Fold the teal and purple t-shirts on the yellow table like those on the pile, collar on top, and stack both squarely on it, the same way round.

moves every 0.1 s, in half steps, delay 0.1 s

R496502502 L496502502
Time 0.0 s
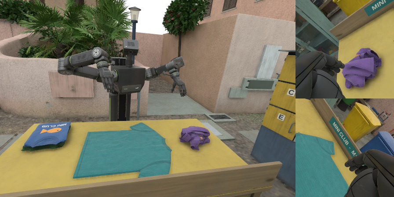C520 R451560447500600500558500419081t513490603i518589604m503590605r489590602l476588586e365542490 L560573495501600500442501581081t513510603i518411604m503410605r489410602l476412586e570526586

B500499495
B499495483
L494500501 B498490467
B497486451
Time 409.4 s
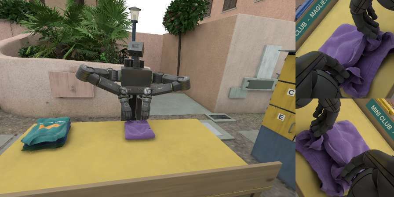C520 R474628495499600500552500415037t512515604i518565605m503564605r489565602l477566591e391552494 L503628501500600500511500599037t513486604i518436606m503436606r490436602l476434591e573559525

R491454498500502497500 L501454506503496500500t500507500i500493500e529434537
R490442484500506500500i500503500 L506442492501494498500e536432545
R491444470502508501500l500502500 L515442476503492500500l500498500e542440553
R494452456502510501500 L521450463503490500500e548458555
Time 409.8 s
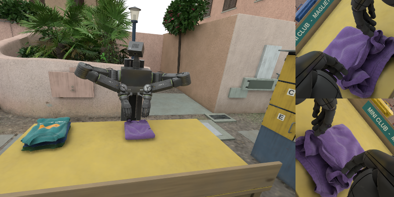C520 R473621494500600500551500414050t512508604i518570605m503571605r489572602l478571592e389548495 L504621501500600500510500600051t513492604i518429606m503429605r490429602l477428592e572551526

R499462442504510501500 L523460447506490499500
R502468432504510501500 L522468435506490499500
R505474421506510502500e549466488 L521474427506490499500
R508482418503508503500e555470483 L520480423504490498500
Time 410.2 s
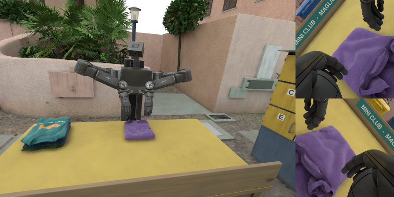C520 R474614484499600503545503411051t512508604i518571605m503571605r489572602l477573592e387543498 L508614492500600504504496600051t513493604i518429606m503429605r490429602l477427592e574544529

R510488422503508503500 L518488424503492500500
R509494430502506501500 L515494432503494500500
R505498453 L510498451
R502500473500502500500
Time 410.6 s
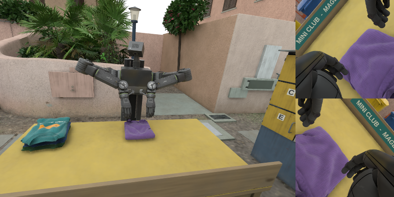C520 R476613473498600505542505409051t512508604i518571605m503571605r489572602l477573592e390541497 L511613481500600506500494600051t513493604i518429606m503429605r490429602l477427592e573544529

hold
hold
hold
hold
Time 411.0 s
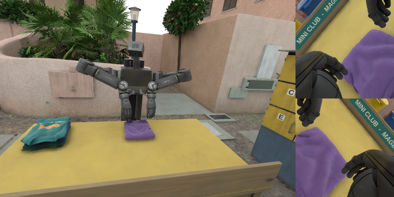C520 R476612471498600504542505409051t512508604i518571605m503571605r489572602l477573592e391541497 L512612479500600506500494600051t513493604i518429606m503429605r490429602l477427592e573544529

R499504486502502501500 L500502484501498498500
R501504470 L504504470
R507508454504504501500 L507508454503496500500
R510512444 L507512444503496500500e511510506
R513518438504504501500 L509518435503496500500
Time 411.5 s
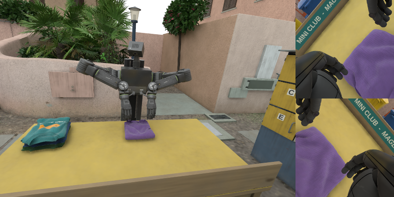C520 R477613467498600506540507409051t512508604i518571605m503571605r489572602l477573592e393542495 L512613475500600507498493600051t513493604i518429606m503429605r490429602l477427592e571545527

R512522435503504503500e574504473 L509522432504496498500
R514526433505504504500e577506473 L512526429506496499500
R515530432505504504500e580512473 L512530429
R517536429e578524471 L511536426503498500500
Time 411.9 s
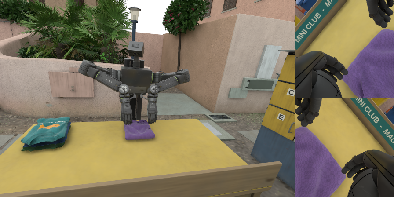C520 R479616456496600509538510408051t512508604i518571605m503571605r489572602l477573592e400544492 L514616464500599510496490599051t513493604i518429606m503429605r490429602l477427592e567548523

R517544429504502501500e580530473 L510544425503498500500
R515550435 L509550430
R512556445 L507556441503500500500
R508558462500500500500 L505556460
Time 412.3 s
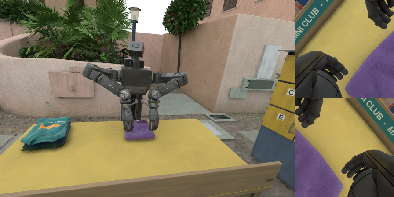C520 R482622447495599512537513408051t512508604i518571605m503571605r489572602l477573592e405548490 L516622454500599512495488599051t513493604i518429606m503429605r490429602l477427592e564552520

R502558478 L501558477
R499556492500500500500 L499556492
R498550499 L497552497
R496536502 L497536500
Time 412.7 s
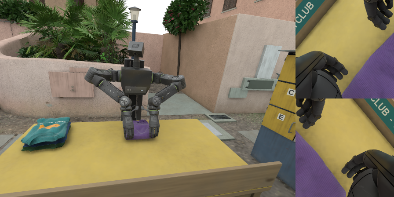C520 R484631442495599512537513408051t512508604i518571605m503571605r489572602l477573592e409554488 L517631449500599513496487599051t513493604i518429606m503429605r490429602l477427592e561558517

hold
hold
hold
R497502500
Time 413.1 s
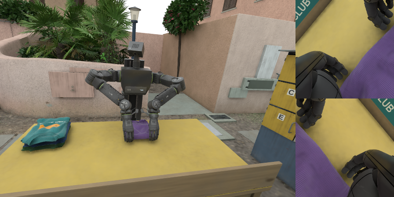C520 R484635442495599512537513408051t512508604i518571605m503571605r489572602l477573592e410557487 L517635449500599513496487599051t513493604i518429606m503429605r490429602l477427592e560561517

hold
R497502500
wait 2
R496504502 L497504500
R496508502 L497506500
R496510502 L497508500
R496512502t500500501 L497508503
R496512502 L497508503
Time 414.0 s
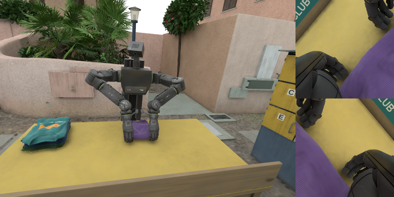C520 R483636442495599512537513408051t512507604i518571605m503571605r489572602l477573592e410557487 L517636449500599513496487599051t513493604i518429606m503429605r490429602l477427592e560561517

R497512503 L497508503
R497512503 L497508500
hold
R496510502 L498508499
